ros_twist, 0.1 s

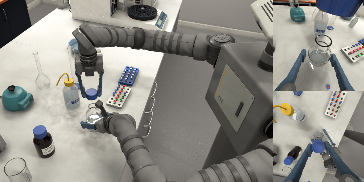R 574 -221 214, 1 0 -100, -100 0 -1, 44. L 574 -219 53, 41 -71 -58, -87 -50 0, 92. Camera 564 518 860, -18 -73 -66, -98 19 5

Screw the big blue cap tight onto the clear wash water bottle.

right_twist: {linear: {x: 0.000, y: 0.000, z: 0.000}, angular: {x: 0.00, y: 0.00, z: 0.00}}
right_gripper: {position: 0.034}
left_twist: {linear: {x: 0.007, y: -0.010, z: -0.003}, angular: {x: 0.00, y: 0.00, z: 0.00}}
left_gripper: {position: 0.092}
